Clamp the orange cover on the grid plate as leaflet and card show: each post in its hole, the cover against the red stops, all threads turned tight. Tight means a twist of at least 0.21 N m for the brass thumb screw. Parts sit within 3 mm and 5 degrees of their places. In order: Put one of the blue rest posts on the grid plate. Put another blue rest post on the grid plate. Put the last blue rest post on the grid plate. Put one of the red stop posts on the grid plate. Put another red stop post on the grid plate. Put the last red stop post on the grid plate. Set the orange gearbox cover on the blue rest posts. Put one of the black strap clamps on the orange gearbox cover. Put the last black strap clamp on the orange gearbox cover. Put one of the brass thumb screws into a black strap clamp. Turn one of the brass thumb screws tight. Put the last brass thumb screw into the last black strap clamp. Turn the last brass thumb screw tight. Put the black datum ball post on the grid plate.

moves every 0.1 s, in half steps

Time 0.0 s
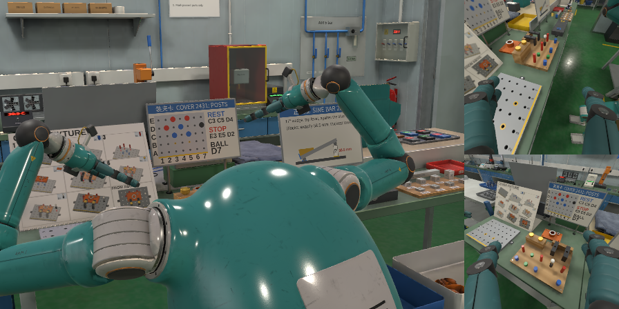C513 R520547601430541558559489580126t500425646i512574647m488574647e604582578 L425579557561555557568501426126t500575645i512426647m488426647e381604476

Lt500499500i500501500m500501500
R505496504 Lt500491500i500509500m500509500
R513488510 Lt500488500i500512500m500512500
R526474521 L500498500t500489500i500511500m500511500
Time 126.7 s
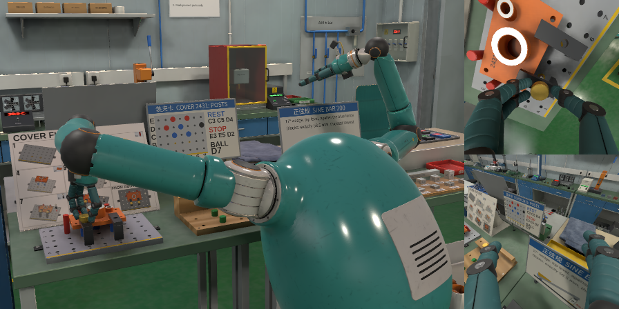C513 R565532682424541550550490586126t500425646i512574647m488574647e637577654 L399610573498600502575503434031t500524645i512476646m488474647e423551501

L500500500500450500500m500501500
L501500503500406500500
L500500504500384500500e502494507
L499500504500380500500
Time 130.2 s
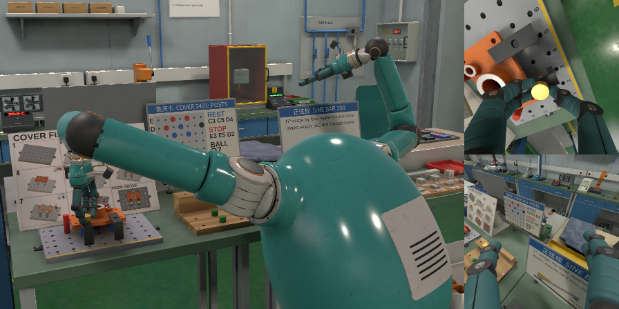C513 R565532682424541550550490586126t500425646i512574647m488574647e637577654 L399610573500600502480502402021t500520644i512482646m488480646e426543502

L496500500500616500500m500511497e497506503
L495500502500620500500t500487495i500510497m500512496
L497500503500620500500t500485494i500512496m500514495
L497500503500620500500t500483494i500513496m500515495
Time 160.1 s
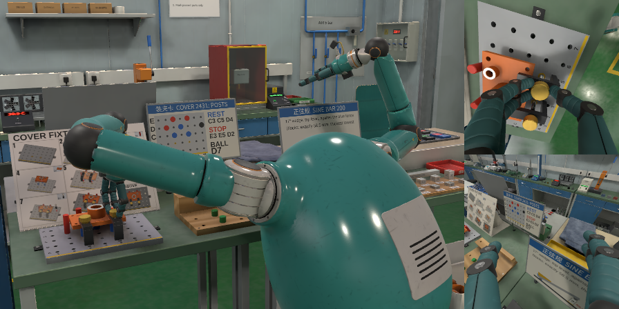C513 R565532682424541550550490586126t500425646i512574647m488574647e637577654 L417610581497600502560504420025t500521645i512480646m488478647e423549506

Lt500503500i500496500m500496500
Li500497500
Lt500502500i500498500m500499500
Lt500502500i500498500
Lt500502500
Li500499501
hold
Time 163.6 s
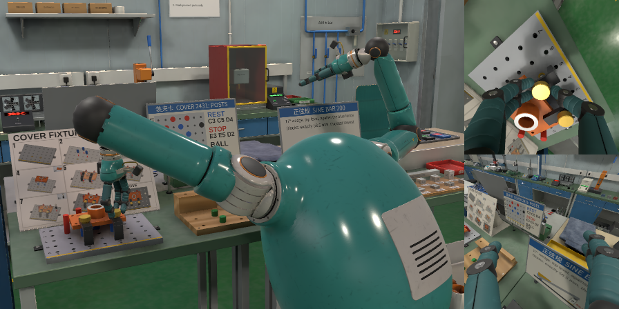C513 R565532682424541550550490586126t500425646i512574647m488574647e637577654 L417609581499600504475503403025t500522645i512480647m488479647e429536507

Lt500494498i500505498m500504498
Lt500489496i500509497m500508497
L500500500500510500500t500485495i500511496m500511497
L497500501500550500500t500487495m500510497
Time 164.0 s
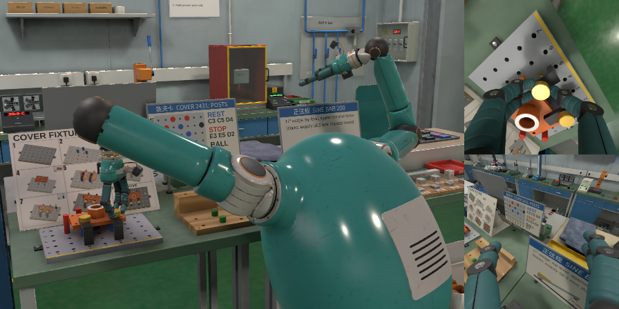C513 R565532682424541550550490586126t500425646i512574647m488574647e637577654 L417610581499600504468503405021t500520645i512483646m488481646e429536507

L496500500500594500500t500486495m500510497
L497500503500616500500
L496500505500620500500i500510497e495510507
L496500505500620500500
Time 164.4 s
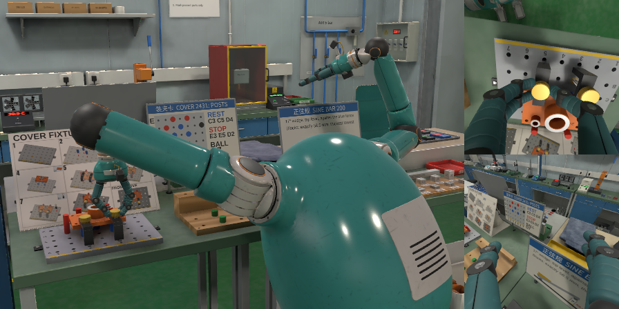C513 R565532682424541550550489586126t500425646i512574647m488574647e637577654 L416610581502600502408503461021t500520645i512483646m488481646e427539507

L497498507500620500500
L499500508500620500500
L499500508502620501500e497506512
L501498509502620501500e497504512
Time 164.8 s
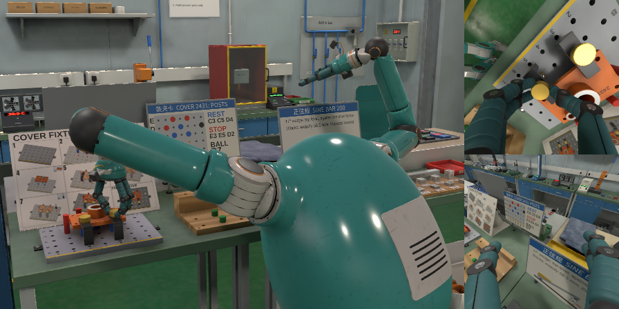C513 R565532682424541550550489586126t500425646i512574647m488574647e637577654 L416610581503600500412503548021t500519644i512482646m488480646e426542509

L503498510500620500500t500488496e496510511
L505500510500622500500e497506512
L505500508502622501500t500489496i500510496
L506500507502620501500t500490496m500510497
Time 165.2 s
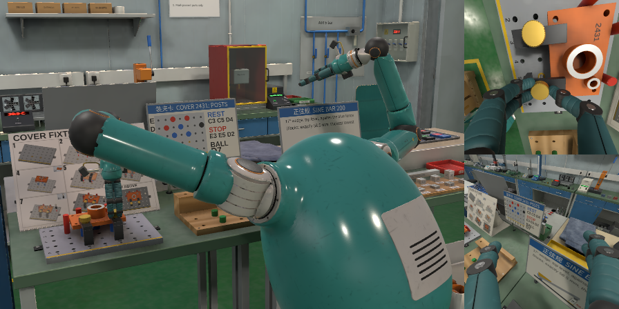C513 R565532682424541550550489586126t500425646i512574647m488574647e637577654 L416610582501600497483503598021t500519645i512482646m488480646e425543510

L508500507500620500500t500491497i500510497
L509500506500620500500e499504504
L509500504501622498500e500500500
L507500503501622498500
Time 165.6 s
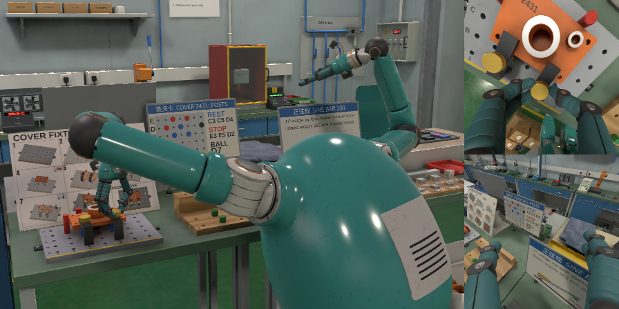C513 R565532682424541550550490586126t500425646i512574647m488574647e637577654 L417610582499600497566503575021t500519645i512481647m488480646e425545510

L508500501500620500500
L506500500500620500500
L506500500501620498500e498506489
L505500498501620498500t500492497m500510497
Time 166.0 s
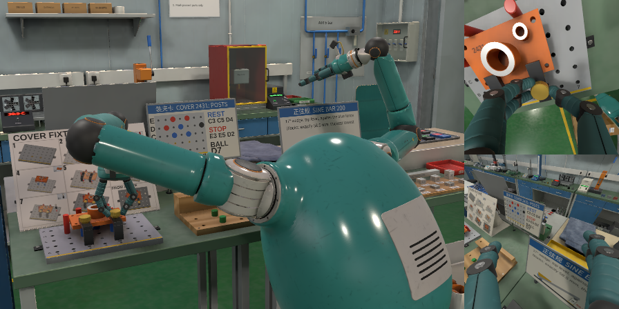C513 R565532682424541550550490586126t500425646i512574647m488574647e637577654 L417610582497600499600503495021t500519645i512482647m488480646e424547509

L505500498500622500500i500509497
L503500499500622500500e499506487
L501500498500612500500t500494498i500507498m500507498
L503500499500570500500t500498499i500502499m500502499
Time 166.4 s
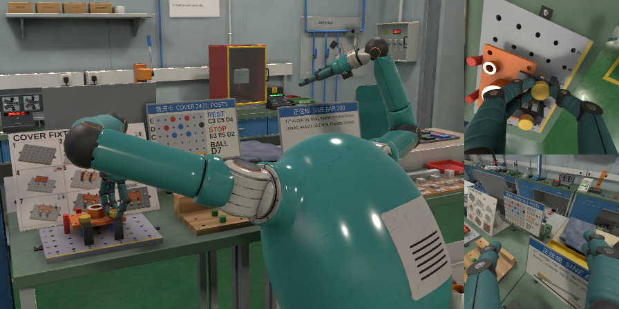C513 R565532682424542550550490586126t500425646i512574647m488574647e637577654 L417610581496600502563504423021t500520645i512482646m488480646e423549506

L502500501t500501500i500499500m500499500
L502500501500504500500t500502500i500498500m500498500
Lt500503500i500497500m500497500
Lt500503500i500496500m500496500
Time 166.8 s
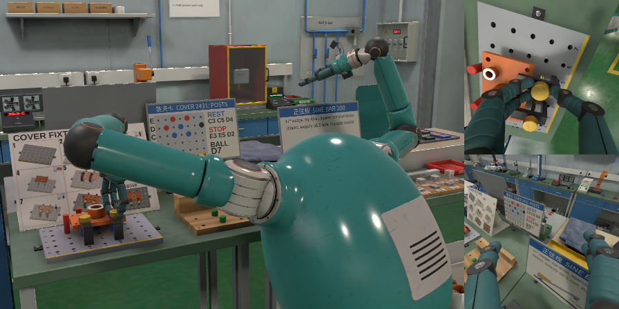C513 R565532682424541550550490586126t500425646i512574647m488574647e637577654 L417610581497600502560504420027t500522645i512479646m488477646e423549506

hold
Li500496500m500499500
L500500500500492500500t500502500
L499500502500450500500
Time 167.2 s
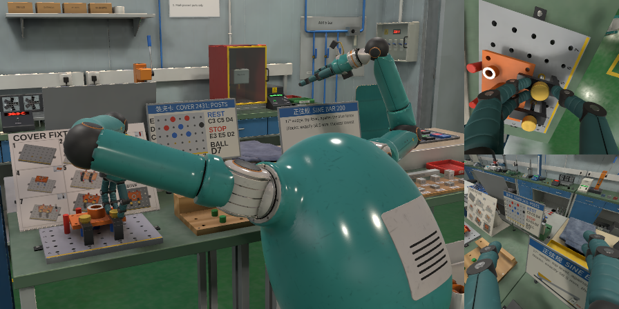C513 R565532682424541550550490586126t500425646i512574647m488574647e637577654 L417610581496600502565504424032t500525645i512475647m488475646e423549506

L501500503500406500500e503490510
L501500503500386500500
L500498504500380500500
L500500504501380498500e503490514
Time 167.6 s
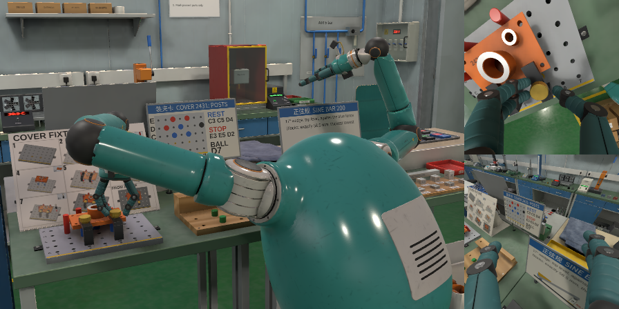C513 R565532682424541550550490586126t500425646i512574647m488574647e637577654 L418610582497600499600503499034t500526645i512475647m488475646e424547508

L499500504500380500500
L499500504500380500500
L499500502500380500500
L497500501500382500500e504490506
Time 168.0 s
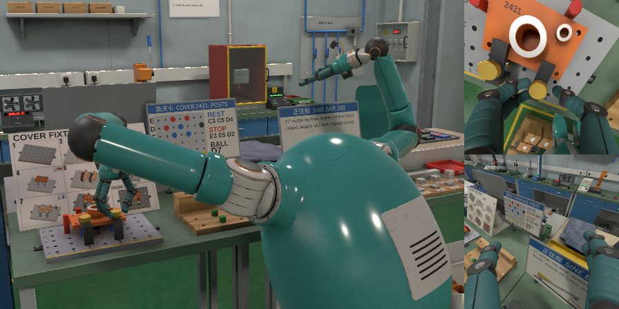C513 R565532682424542550550490586126t500425646i512574647m488574647e637577654 L417610583499600497563503578034t500526645i512475647m488475646e424546510

L496500500500382500500
L496500500500380500500
L496500500499380502500e504488500
L496500499499380502500
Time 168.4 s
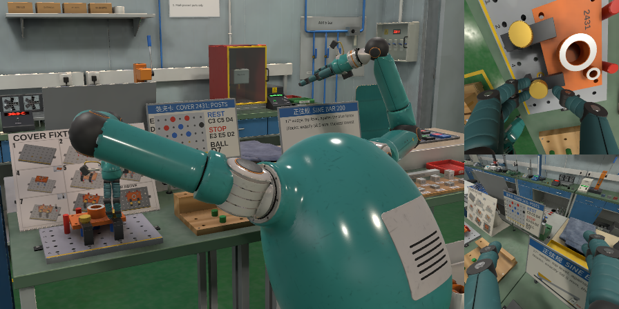C513 R565532682424541550550489586126t500425646i512574647m488574647e637577654 L416610583502600497478503598034t500526645i512475647m488475646e425544511

L498498499500380500500
L497500497500380500500
L497500497502382501500e505488493
L500500496500382500500
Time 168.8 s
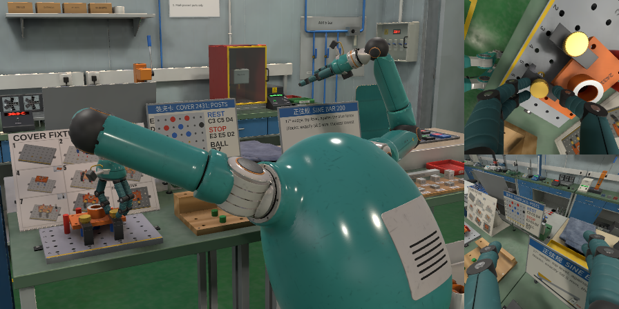C513 R565532682424542550550490586126t500425646i512574647m488574647e637577654 L416610582503600500410503544034t500526645i512475647m488475646e426542509

L501500496500380500500
L500500496500380500500
L500500496500380500500e507484492
L501500496500380500500
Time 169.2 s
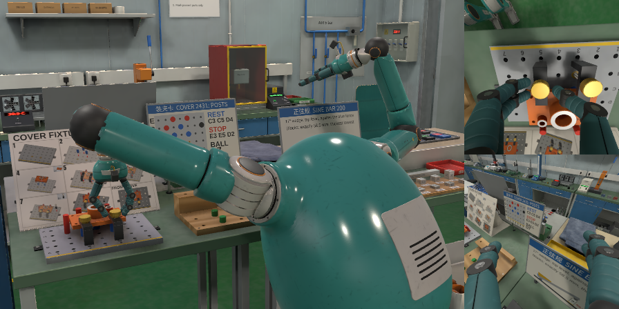C513 R565532682424541550550489586126t500425646i512574647m488574647e637577654 L416610581502600503410503456034t500526645i512475647m488475646e427540507

L504500500500382500500
L503500499500382500500
L503500499500388500500t500497500i500504500m500504500e507486498
L503500499500430500500i500505500m500505500
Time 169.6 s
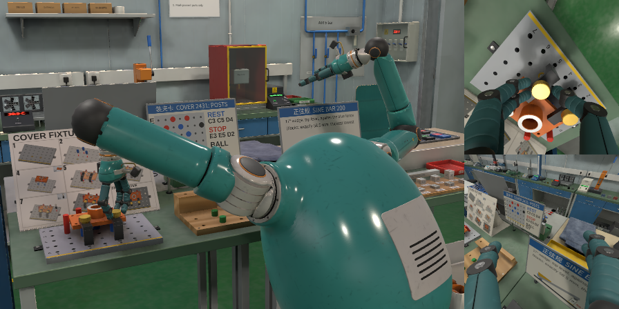C513 R565532682424542550550490586126t500425646i512574647m488574647e637577654 L417610581499600503471503404031t500524645i512476647m488477646e428537507

L502500501500476500500t500496500i500505500
L500500500500496500500t500496501i500504500m500504500
Lt500498500m500502500
Lt500493497i500505498m500506498
Lt500489496i500508497m500509497
Lt500489496
Lt500488496i500509498m500510497
hold
Lm500510497
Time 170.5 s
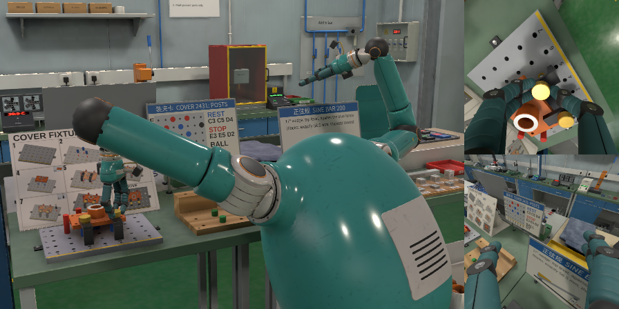C513 R565532682424541550550490586126t500425646i512574647m488574647e637577654 L417610581499600503475503403021t500520645i512483646m488481646e428537507

Li500508497
Lt500491497i500506498m500508498
L500498500500508500500i500505498m500507498
L498500499500550500500
L497500501500594500500
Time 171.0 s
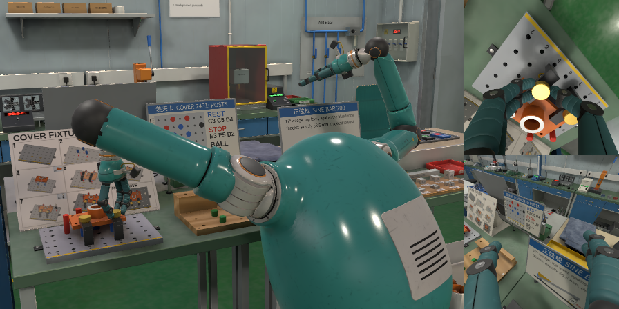C513 R565532682424541550550490586126t500425646i512574647m488574647e637577654 L417610581500600503451503413022t500520645i512482646m488481646e428537507

L497500503500614500500e495510502
L497500503500620500500i500507498m500508498
L496500505500620500500t500489496i500508497m500509497
L498500506500620500500t500487496i500509497m500511497e496508509
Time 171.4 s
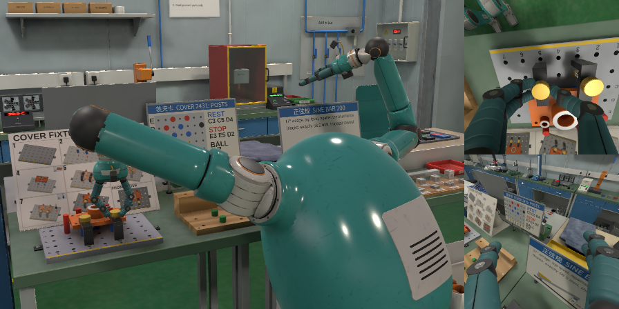C513 R565532682424541550550490586126t500425646i512574647m488574647e637577654 L416610581503600502402503483022t500520645i512482646m488481646e426540507

L497500507500620500500t500487495i500510497m500511496
L499498508500620500500
L501498509502620501500t500489496i500509497
L501500509502620501500m500510497e498504510
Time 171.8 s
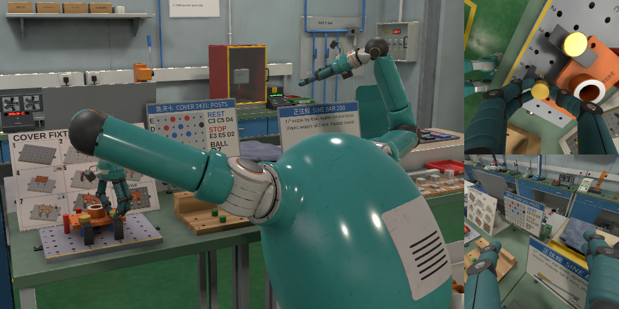C513 R565532682424541550550489586126t500425646i512574647m488574647e637577654 L416610582503600499425503566021t500519645i512482646m488481646e425543509

L503500508500620500500
L505498508500620500500t500490497
L506500507500620500500t500491497
L506500507502620501500e499504504
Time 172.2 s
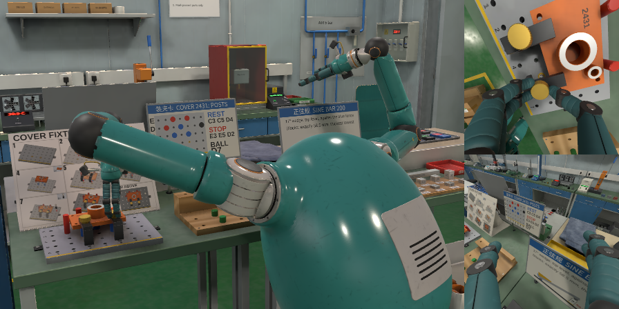C513 R564532682424541550550489586126t500425646i512574647m488574647e637577654 L416610582501600496505504600021t500519645i512481646m488480647e425544511

L507500505502620501500t500492497i500509497e499502502
L507500505500620500500e498506499
L507500503501620498500t500493497e497508497
L507500503501622498500i500508497e497508492
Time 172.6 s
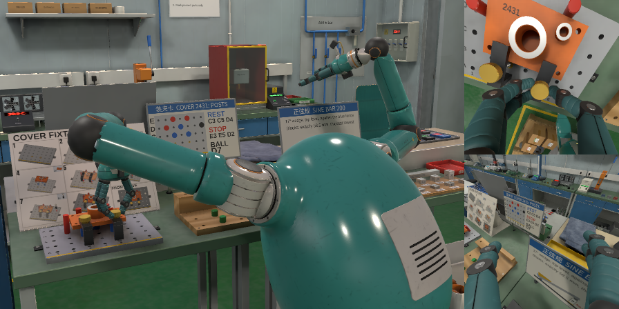C513 R565532682424541550550489586126t500425646i512574647m488574647e637577654 L417610582498600497581503558022t500519645i512481646m488480647e424546510

L506500500500622500500e498504493
L506500500500620500500
L504498500500620500500t500491497i500509497m500511496
L504500500501620498500t500490497i500510497m500512496
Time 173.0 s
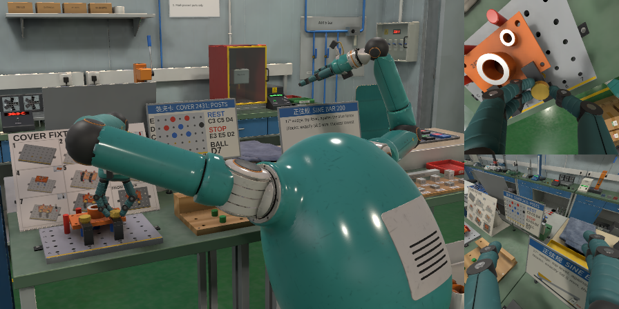C513 R565532682424542550550490586126t500425646i512574647m488574647e637577654 L417610582496600499596504472022t500520645i512481646m488480647e424547508

L503500499501620498500t500489496e498508489
L503498499500612500500t500492497i500507498m500509497
L503498499500570500500t500497499i500502499m500503499
L502500501500526500500t500501500i500499500m500499500
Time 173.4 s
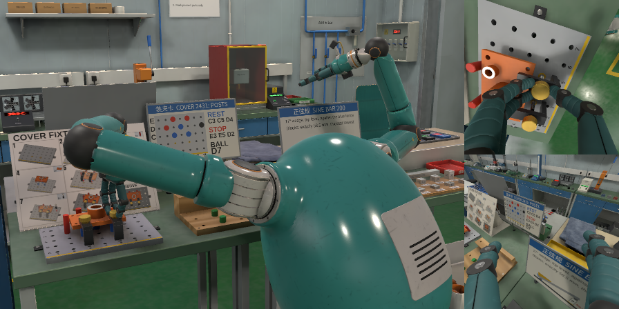C513 R565532682424542550550490586126t500425646i512574647m488574647e637577654 L417610581497600502560503420023t500520645i512481646m488480647e423549506

L504500501t500502500i500497500m500498500
Lt500503500i500496500m500496500
Lt500503500
L500500500m500498500
Li500498500
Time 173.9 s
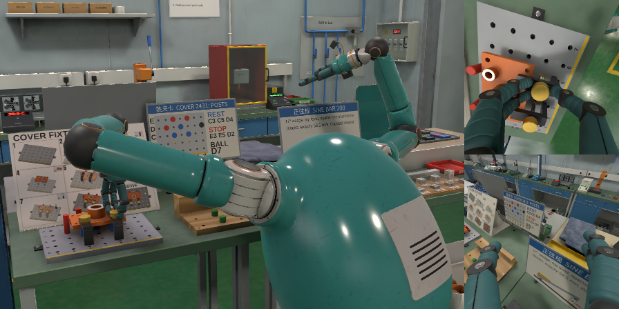C513 R565532682424541550550490586126t500425646i512574647m488574647e637577654 L417610582497600502560504420030t500524645i512477646m488476647e423549506

L500500500500492500500t500501500m500499500
L500500500500450500500t500501500i500498500
L501500503500406500500t500502500e503490510
L500500504500386500500
